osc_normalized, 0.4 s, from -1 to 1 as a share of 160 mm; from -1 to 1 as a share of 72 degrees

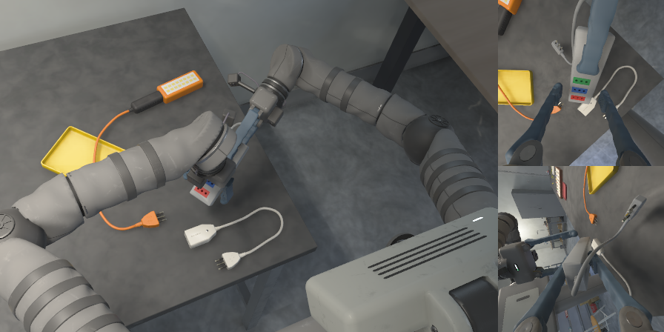R 533 -44 133, -48 79 -39, 28 -28 -92, 29. L 497 13 123, 19 -14 -97, -83 -56 -9, 78. Camera -5 270 1110, 44 -30 -85, -41 -90 11

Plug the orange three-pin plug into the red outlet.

[0.000, 0.000, 0.000, 0.000, 0.000, 0.000, 1.00, -0.012, 0.306, 0.052, -0.067, 0.147, 0.409, 0.04]
